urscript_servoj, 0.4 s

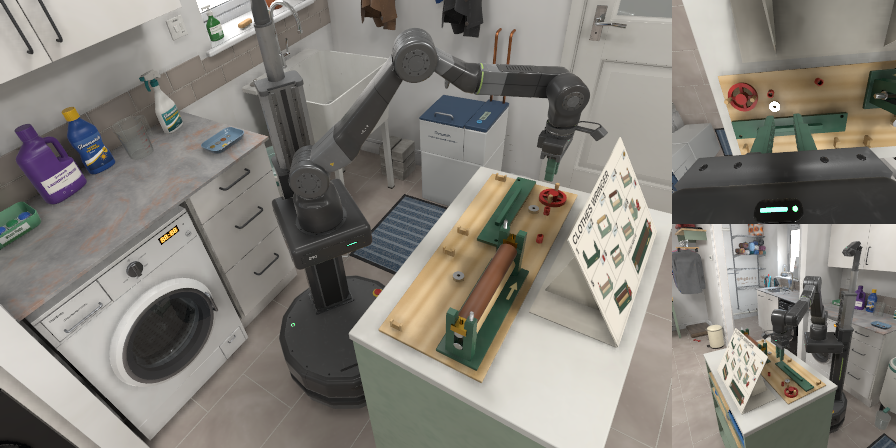R joints -68 52 48 0 80 33, 366 585 180, 0 0 -100, 57 -82 0, 26. Torso joints 494. Base. Camera 1128 -175 937, -74 15 -66, 33 93 -15
servoj([-1.1873, 0.9112, 0.8376, -0.0026, 1.3939, 0.5838])
rq_move(196)
set_torso([0.494])
set_base([0.000, 0.000, 0.0000])

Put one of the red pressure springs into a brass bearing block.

servoj([-1.2232, 1.0271, 0.8520, 0.0005, 1.2582, 0.6190])
set_base([0.000, 0.000, 0.0001])
